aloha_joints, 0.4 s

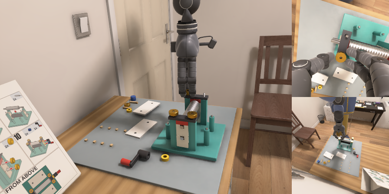R joints 112 30 -117 114 -69 11 92, 689 -115 147, 0 0 -100, 18 98 0, 25, tips 0 -24 177, 15 23 178, -15 23 178. Torso joints 717. Camera 778 612 429, 7 -92 -38, -100 -4 -8
[1.950, 0.531, -2.034, 1.993, -1.202, 0.188, 1.605, 0.16, 0.000, -0.024, 0.177, 0.015, 0.023, 0.178, -0.015, 0.023, 0.178, 0.717]

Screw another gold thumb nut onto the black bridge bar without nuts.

[1.971, 0.520, -2.070, 1.990, -1.170, 0.201, 0.858, 0.17, 0.000, -0.024, 0.177, 0.015, 0.023, 0.178, -0.015, 0.023, 0.178, 0.718]
